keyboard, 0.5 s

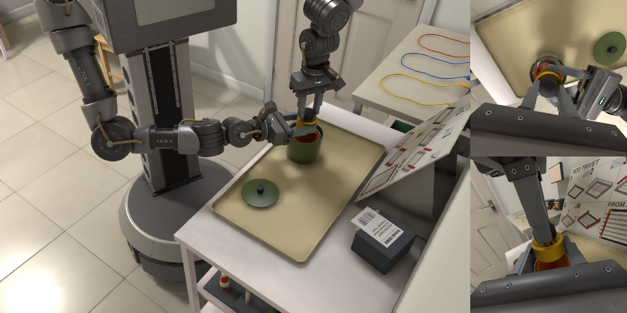R 194 724 906, 93 12 34, 35 0 -94, 54. L 197 686 906, 0 100 0, -94 0 -35, 35. Base. Camera 1545, 0 69 73, 100 0 0

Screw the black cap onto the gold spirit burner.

R> x10 L> d1 w1 e57 x35
